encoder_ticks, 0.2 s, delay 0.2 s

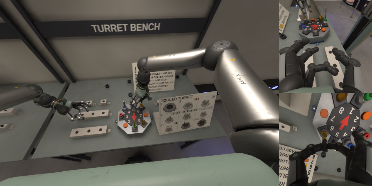R joints 99 16 -113 91 -67 10 44, 533 -53 177, -3 5 -100, -51 86 6, 8, tips 0 -15 128, 23 78 145, 0 11 131, -23 81 144. L joints 89 64 -120 77 -59 68 90, 446 330 198, -22 -86 -46, -97 26 -1, 36, tips 0 28 145, 23 -51 147, 0 -26 146, -23 22 97. Torso joints 849. Base. Head -5 50. Camera 133 -4 751, 64 -6 -77, -9 -100 0
3171,2236,760,3081,1288,2166,2545,8,0,-15,128,23,78,145,0,11,131,-23,81,144,3062,2777,678,2926,1381,2826,3070,36,0,28,145,23,-51,147,0,-26,146,-23,22,97,849,0,0,2048,1992,2617

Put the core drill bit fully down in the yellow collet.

3159,2233,755,3074,1296,2157,2541,0,0,3,116,23,78,145,0,-18,107,-23,80,145,3062,2777,678,2925,1381,2826,3070,36,0,28,144,23,-51,147,0,-26,146,-23,22,97,849,0,0,2048,1993,2617
